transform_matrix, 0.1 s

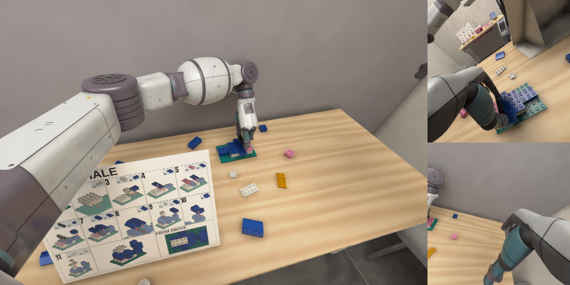R 655 -397 404, 0 0 -100, 100 0 0, 85, tips 21 -14 152, 22 129 153, 9 55 93. L 760 -5 69, 1 0 -100, 91 43 0, 37, tips 21 -18 153, 21 -96 154, 9 -56 78. Base. Head 11 46. Camera 226 15 594, 68 13 -72, 19 -98 0
right matrix: 0.000 1.000 0.001 0.655 1.000 0.000 0.000 -0.397 0.000 0.001 -1.000 0.404; gripper: 0.085; thumb: 0.021 -0.014 0.152; index: 0.022 0.129 0.153; middle: 0.009 0.055 0.093
left matrix: -0.425 0.905 0.007 0.760 0.905 0.425 -0.003 -0.005 -0.006 0.005 -1.000 0.069; gripper: 0.037; thumb: 0.021 -0.018 0.153; index: 0.021 -0.096 0.154; middle: 0.009 -0.056 0.078
base: 0.000 0.000 0.000
head: 0.189 0.807

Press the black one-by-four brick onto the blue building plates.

right middle: 0.009 0.054 0.093
left matrix: -0.434 0.901 0.004 0.758 0.901 0.434 -0.008 -0.005 -0.009 0.000 -1.000 0.066; gripper: 0.022; thumb: 0.024 -0.047 0.147; index: 0.026 -0.067 0.148
head: 0.186 0.808
